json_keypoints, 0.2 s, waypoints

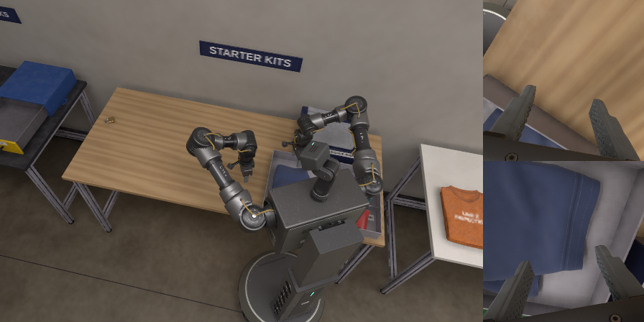R 461 -158 166, 0 0 -100, 100 -9 0, 68. L 439 150 177, 0 0 -100, 100 -8 0, 60. Base. Camera -472 542 1681, 54 -22 -81, -32 -95 5
{"right": {"points": [461.3, -157.8, 286.3, 417.3, -154.3, 166.4, 504.7, -161.9, 166.2]}, "left": {"points": [439.4, 149.9, 296.6, 479.1, 146.6, 176.7, 399.8, 153.0, 176.6]}, "base": [0.0, 0.0, 0.000]}

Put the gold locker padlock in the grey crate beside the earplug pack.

{"right": {"points": [461.0, -157.5, 286.4, 417.0, -154.1, 166.5, 504.4, -161.7, 166.3]}, "left": {"points": [439.6, 151.0, 296.7, 479.3, 147.6, 176.8, 400.0, 154.0, 176.7]}, "base": [1.5, 0.0, 0.082]}
